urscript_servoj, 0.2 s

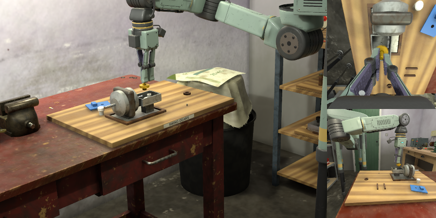R joints 22 102 -76 101 -75 101 -167, 644 246 140, 0 0 -100, 93 -36 0, 6. Torso joints 586. Base. Camera -143 1657 588, 43 -84 -33, -89 -45 -4
servoj([0.3759, 1.7811, -1.3282, 1.7628, -1.3103, 1.7671, -2.9072])
rq_move(241)
set_torso([0.586])
set_base([0.000, 0.000, 0.0000])

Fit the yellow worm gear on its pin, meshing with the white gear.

servoj([0.3659, 1.7689, -1.3439, 1.7633, -1.3303, 1.7493, -2.9086])
rq_move(254)
set_base([0.000, 0.000, -0.0001])
